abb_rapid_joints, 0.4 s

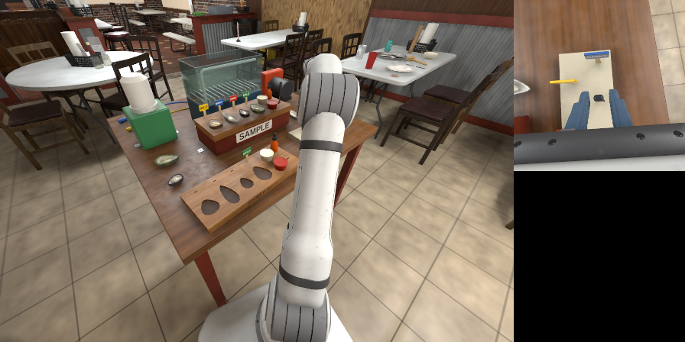R joints 35 33 69 -22 58 50, 587 -461 111, 10 -46 -88, -98 -22 0, 26. Torso joints 261. Base. Camera -1 115 498, 67 -31 -68, -42 -91 0
MoveAbsJ [35.4,32.8,69.1,-21.9,58.3,50.5], vmax, fine, tool0;
g_MoveTo 26.1;
Set_torso [261.2];
Set_base [0.0,0.0,0.0];

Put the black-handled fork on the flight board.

MoveAbsJ [35.4,32.9,69.0,-21.9,58.3,50.4], vmax, fine, tool0;
g_MoveTo 20.4;
